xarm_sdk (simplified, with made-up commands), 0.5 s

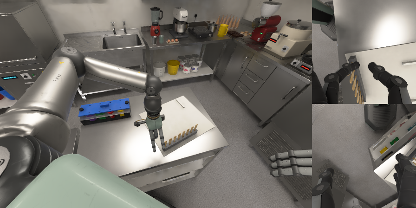R 378 -305 367, 0 0 -100, 0 100 0, 126, tips 0 -75 145, 23 74 147, 0 74 147, -23 74 147. L 435 191 145, -4 -4 -100, 78 63 -5, 17, tips 0 18 145, 23 -102 129, 0 -17 146, -23 -103 129. Base. Head 25 47. Camera 127 34 753, 61 29 -74, 43 -90 0
right.set_servo_cartesian([377.6, -304.7, 366.6, 180.0, -0.1, 180.0])
right.set_gripper_position(850)
right.move_thumb(0.0, -75.3, 145.1)
right.move_index(23.0, 73.6, 146.7)
right.move_middle(0.0, 73.6, 146.7)
right.move_ring(-23.0, 73.6, 146.7)
left.set_servo_cartesian([435.1, 190.9, 145.3, -176.9, 0.2, 129.0])
left.set_gripper_position(115)
left.move_thumb(0.0, 18.0, 144.5)
left.move_index(23.0, -102.3, 129.2)
left.move_middle(0.0, -16.9, 146.3)
left.move_ring(-23.0, -102.8, 128.9)
base.move(0.0, 0.0, 0.0)
head.move(25.4, 47.2)

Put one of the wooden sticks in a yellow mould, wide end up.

right.set_servo_cartesian([377.7, -305.7, 366.5, 179.9, -0.1, 180.0])
left.set_servo_cartesian([440.3, 108.7, 141.3, -176.3, -0.2, 143.8])
left.set_gripper_position(120)
left.move_thumb(0.0, 18.8, 145.4)
left.move_index(23.0, -102.4, 129.1)
left.move_middle(0.0, -16.5, 146.9)
left.move_ring(-23.0, -103.2, 129.2)
base.move(0.1, -0.1, 0.0)
head.move(25.3, 47.2)
